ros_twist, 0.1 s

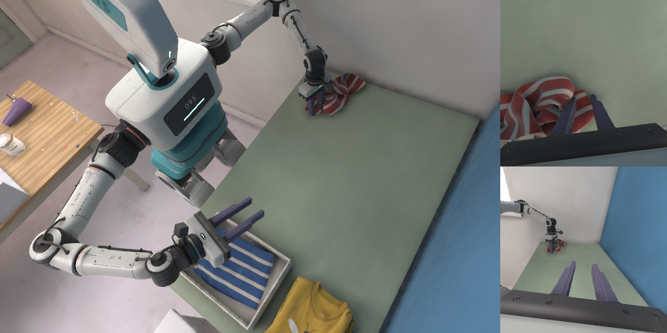R 492 -167 294, 24 92 -31, 97 -25 0, 39. L 355 391 14, 0 0 -100, -30 -95 -1, 36. Base. Camera 770 -321 1004, -43 30 -85, 80 57 -20

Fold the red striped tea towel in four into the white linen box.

right_twist: {linear: {x: 0.000, y: 0.000, z: 0.000}, angular: {x: 0.00, y: 0.00, z: 0.00}}
right_gripper: {position: 0.039}
left_twist: {linear: {x: 0.002, y: -0.004, z: 0.034}, angular: {x: -0.01, y: -0.02, z: 0.14}}
left_gripper: {position: 0.036}
cmd_vel: {linear: {x: 0.000, y: 0.000}, angular: {z: 0.00}}
